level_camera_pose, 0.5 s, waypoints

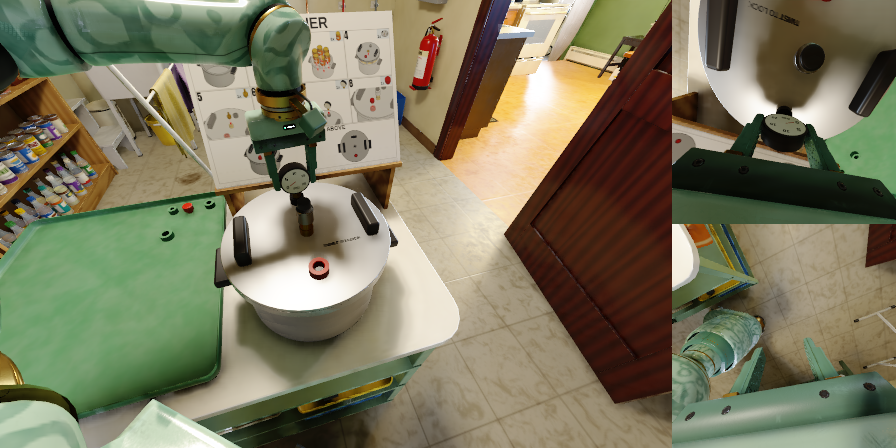R 437 282 35, 0 100 0, 100 0 9, 54. L -76 268 375, 0 100 0, -93 0 -37, 55. Base. Head 21 46. Camera 478, 0 72 70, 100 0 0
R609570259500600500600500509054 L481567344500600500407500463055 B500500500 E500500

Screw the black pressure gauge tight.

L481567344500600500405500469045
